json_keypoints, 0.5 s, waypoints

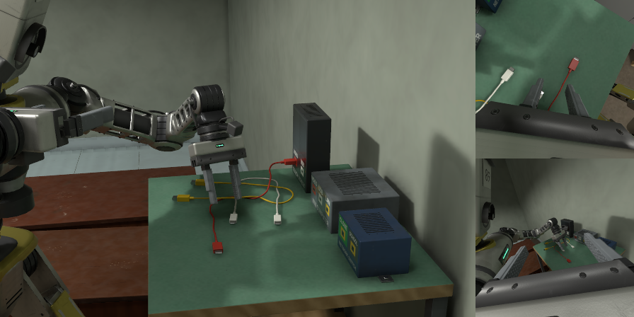R 301 -209 1230, 23 97 -7, 97 -23 8, 110. L 430 171 944, 23 -33 -91, -83 -56 -1, 44. Base. Camera 701 -957 1462, -20 92 -35, 98 20 -2
{"right": {"points": [272.8, -325.7, 1238.9, 237.7, -194.6, 1225.2, 363.9, -224.1, 1235.5]}, "left": {"points": [402.1, 210.7, 1053.7, 403.7, 153.0, 943.8, 456.5, 188.6, 944.3]}, "base": [0.0, 0.0, 0.000]}

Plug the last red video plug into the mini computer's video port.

{"right": {"points": [273.0, -325.9, 1238.8, 237.8, -194.7, 1225.3, 364.0, -224.2, 1235.6]}, "left": {"points": [409.5, 149.4, 1025.1, 393.7, 96.6, 913.9, 454.0, 117.0, 913.9]}, "base": [0.1, 0.0, 0.000]}
